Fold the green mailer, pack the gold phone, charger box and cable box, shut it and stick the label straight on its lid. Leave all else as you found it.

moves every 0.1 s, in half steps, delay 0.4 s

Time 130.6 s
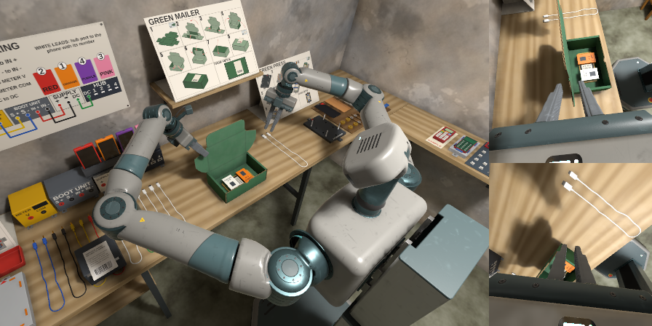C545 R527694499474596486588517455018e626652496 L460687451543585531562497421037e422646347

R454540473468536504500e484536501
R456544466470534503500e492534501
R468534470478524503500e496526499
R482518483489512504503e492520501
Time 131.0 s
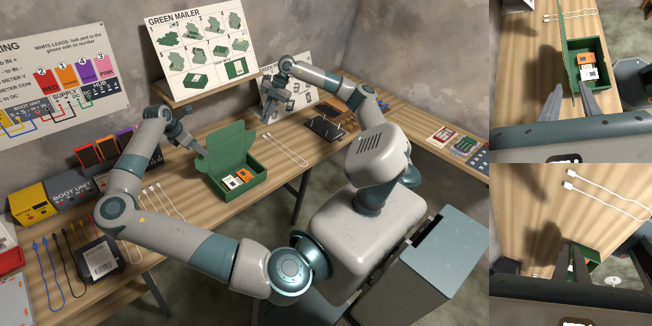C545 R521692505469591475577509436009e620653496 L460687451543585531562497421037e422646347

R494506494496504501503
R499500496500502500491
hold
R501498497
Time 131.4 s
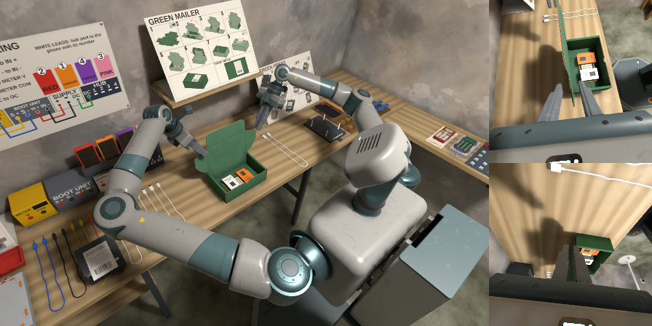C545 R514699501462586466563498423009e619658496 L460687451543585531562497421037e422646347

hold
hold
hold
hold
